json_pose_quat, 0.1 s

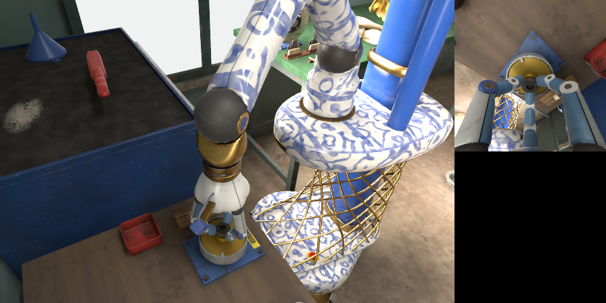R 503 296 871, -1 -1 -100, 29 -96 1, 23, tips 0 -20 146, 16 10 146, -17 9 146. Camera 634 645 1366, -29 -71 -64, -93 37 0
{"arm": {"position": [0.503, 0.296, 0.871], "rotation": [0.006, 0.989, 0.148, -0.004], "gripper": 0.023, "thumb": [0.000, -0.020, 0.146], "index": [0.016, 0.010, 0.146], "middle": [-0.017, 0.009, 0.146]}}

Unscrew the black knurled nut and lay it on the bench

{"arm": {"position": [0.503, 0.296, 0.872], "rotation": [0.001, 0.920, 0.391, -0.003], "gripper": 0.008, "thumb": [0.000, -0.013, 0.143], "index": [0.006, 0.003, 0.141], "middle": [-0.006, 0.004, 0.141]}}
